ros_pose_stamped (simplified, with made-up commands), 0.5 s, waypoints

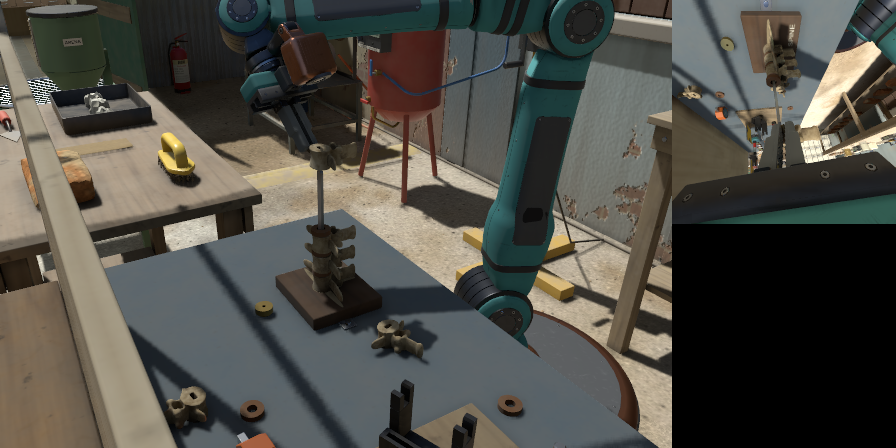R 481 -1 269, -21 63 -75, -95 -32 -1, 6. Camera 794 828 579, -36 -81 -46, -91 40 0
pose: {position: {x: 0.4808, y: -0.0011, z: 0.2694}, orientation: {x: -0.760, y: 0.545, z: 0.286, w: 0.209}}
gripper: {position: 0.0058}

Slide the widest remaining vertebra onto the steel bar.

pose: {position: {x: 0.4809, y: -0.0011, z: 0.2256}, orientation: {x: -0.760, y: 0.545, z: 0.286, w: 0.209}}
gripper: {position: 0.0003}
